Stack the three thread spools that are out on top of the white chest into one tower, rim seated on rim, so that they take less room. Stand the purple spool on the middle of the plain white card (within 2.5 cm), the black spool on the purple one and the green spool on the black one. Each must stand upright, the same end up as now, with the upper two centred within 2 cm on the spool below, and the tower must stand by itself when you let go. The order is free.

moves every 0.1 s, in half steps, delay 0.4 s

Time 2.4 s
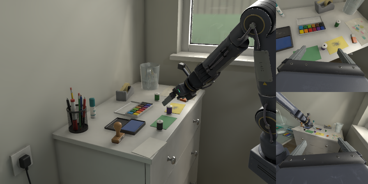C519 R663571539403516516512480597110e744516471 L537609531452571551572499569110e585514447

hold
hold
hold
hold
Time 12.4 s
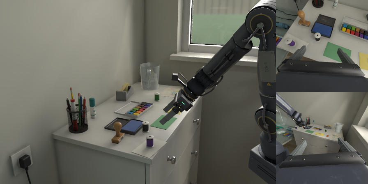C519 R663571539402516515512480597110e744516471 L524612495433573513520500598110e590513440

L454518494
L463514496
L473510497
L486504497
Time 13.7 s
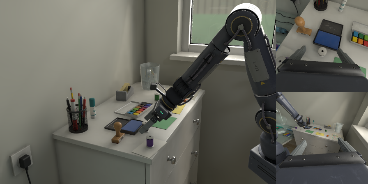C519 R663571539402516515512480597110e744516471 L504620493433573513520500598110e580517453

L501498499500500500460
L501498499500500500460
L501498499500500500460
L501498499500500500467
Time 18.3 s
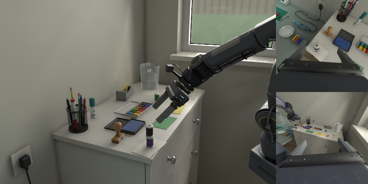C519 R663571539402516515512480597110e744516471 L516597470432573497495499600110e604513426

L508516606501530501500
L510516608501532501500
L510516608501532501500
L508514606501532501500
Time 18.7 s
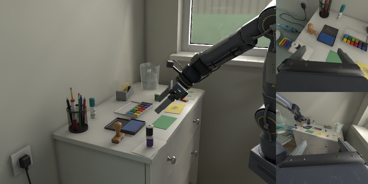C519 R663571539403516515512480597110e744516471 L518600496432572511516500599110e594513436

L510514605501532501500
L510514602501532501500
L510514602501530501500
L510514605501530501500
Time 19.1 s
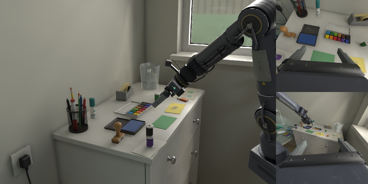C519 R663571539403516515512480597110e744516471 L520603521436572528540500592110e585514449

L510514602501528501500
L511514604503528500500
L511514601504526502500
L508512594503520503500
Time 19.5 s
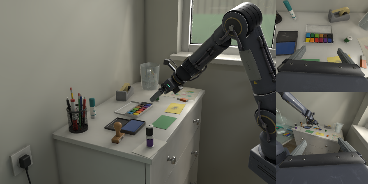C519 R663571539403516515512480597110e744516471 L522607544443571542560500580110e579518462

L508510585501516501500
L507508570500512500500
L504506551500508500500
L503502527
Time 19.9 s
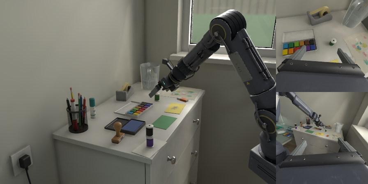C519 R663571539403516515512480597110e744516471 L524610566452570553574500568110e573524475

hold
L501496499
hold
L500500500
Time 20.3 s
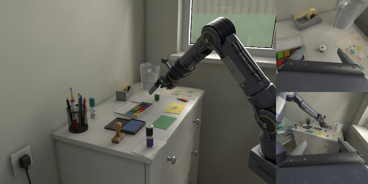C519 R663571539403516515512480597110e744516471 L525612578455570555578500563110e570529483

L493518507
L487534515
L485536516
L490526512
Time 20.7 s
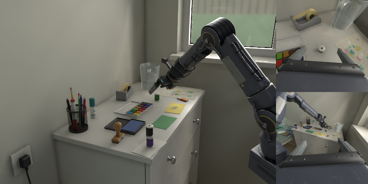C519 R663571539402516515512480597110e744516471 L525612579455570556578500563110e570529483

R503498497 L496512504
hold
hold
L501498499
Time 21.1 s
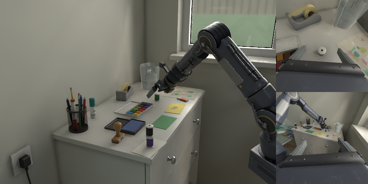C519 R663571539403516515512480597110e744516471 L522620582455570555578500563110e568534489

L501498499501500501460
L501498499501500501460
L501498499500500500460
hold
hold
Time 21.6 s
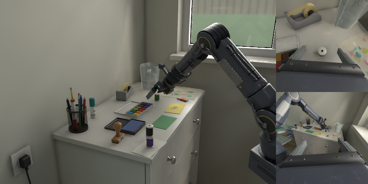C519 R663571539402516515512480597110e744516471 L522620582455570556578500563110e568534489

L500498497500500500460
L500498497500500500460
L501498499500500500460
L501498499500500500460
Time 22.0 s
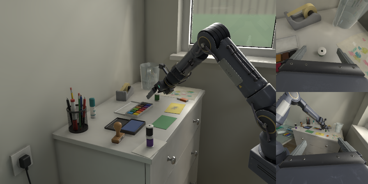C519 R663571539402516515512480597110e744516471 L522620582455570556578500563092e568534489

L501498499500500500460
L500498497500500500460
L501498499500500500468
hold
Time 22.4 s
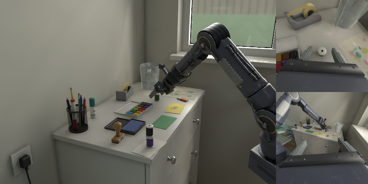C519 R663571539402516515512480597110e744516471 L522620582455570556578500563054e568534489

L501498499
L500494497
L500470492
L499446482500496500500
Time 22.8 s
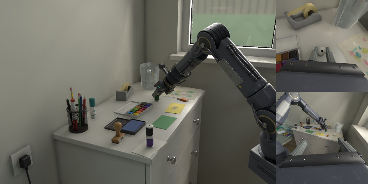C519 R663571539402516515512480597110e744516471 L522620582455570555578500563027e568534489

L496436455500490500500
L490438427500484500500
L488452408500480500500
L487464398500478500500
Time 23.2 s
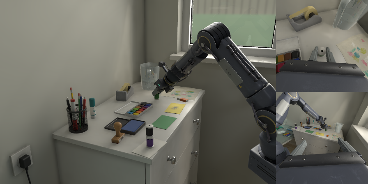C519 R663571539402516515512480597110e744516471 L521614581454570555577500564027e568532485

L489472393500476500500
L487476392500476500500
L486476390500474500500
L485478389500472500500
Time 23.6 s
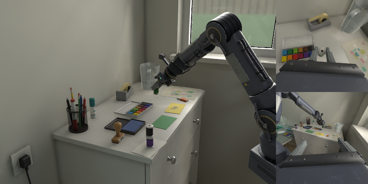C519 R663571539402516515512480597110e744516471 L519603562447570548568500574027e573522471

L486480390499472499500
L489478391499470499500
L489478391499470501500
L488480389499472501500
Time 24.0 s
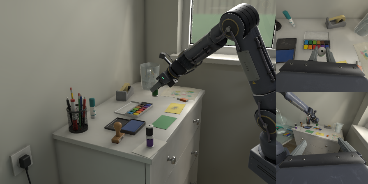C519 R663571539402516515512480597110e744516471 L516599538439569538552499585027e580516457

L487482392500472500500
L487482392500472500500
L487482392500474500500
L488482389500474500500
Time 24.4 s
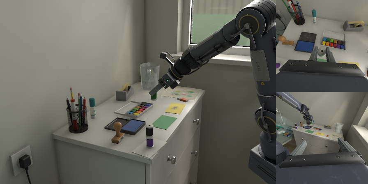C519 R663571539402516515512480597110e744516471 L513594514432570523532500595027e588513444

L489484391499476499500
L489486391497478500500
L490494398499480501500
L492502412500484500500
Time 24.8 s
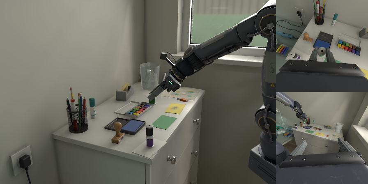C519 R663571539402516515512480597110e744516471 L510591490429570509512499599027e597513433

L493514433500488500500
L496522457
L498516480
hold
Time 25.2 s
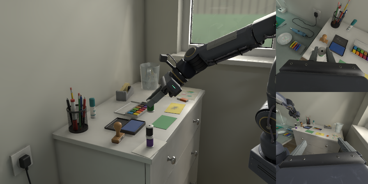C519 R663571539402516515512480597110e744516471 L508590468429570498497500600027e605513426

hold
hold
L501508501
L501518501
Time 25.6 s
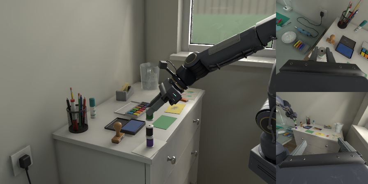C519 R663571539402516515512480597110e744516471 L507593462428570497495500600027e606513427

L501520499
L501516501
L501514501
L500510500
hold
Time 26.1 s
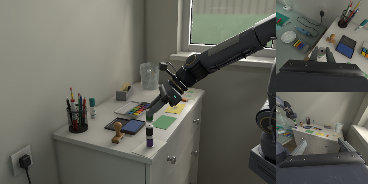C519 R663571539402516515512480597110e744516471 L507595462428570497495500600027e604513429

L501500499
hold
hold
L500498500500500500535
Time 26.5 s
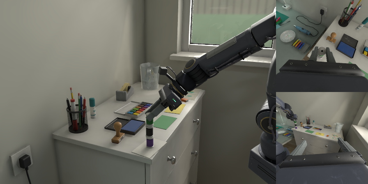C519 R663571539402516515512480597110e744516471 L507598462428570497495500600027e603512430

hold
hold
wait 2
L503494500
L514480501
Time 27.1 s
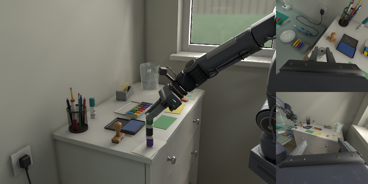C519 R663571539402516515512480597110e744516471 L507598462428570497495500600039e603512430

L527464503
L537446501
L544436500
L547434500
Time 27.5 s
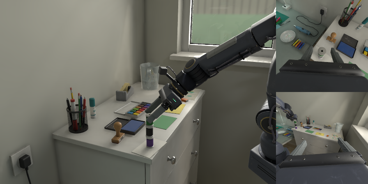C519 R663571539402516515512480597110e744516471 L508596463428570497495500600062e605513428

L542438502
L535446503
L530456503500498500500
L515476502
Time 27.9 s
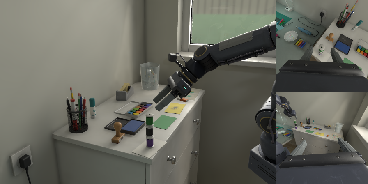C519 R663571539402516515512480597110e744516471 L517583463428570497495500600062e615516417

hold
L500500500
hold
hold
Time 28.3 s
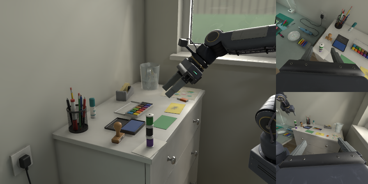C519 R663571539402516515512480597110e744516471 L524574463428570496495500600062e620519411

hold
hold
hold
hold
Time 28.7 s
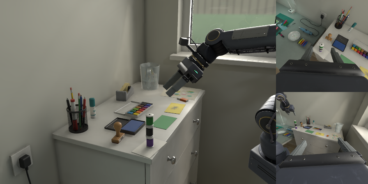C519 R663571539402516515512480597110e744516471 L524574463428570496495500600062e620519411

hold
hold
hold
hold
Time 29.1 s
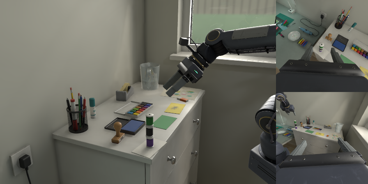C519 R663571539402516515512480597110e744516471 L524574463428570496495500600062e620519411

done
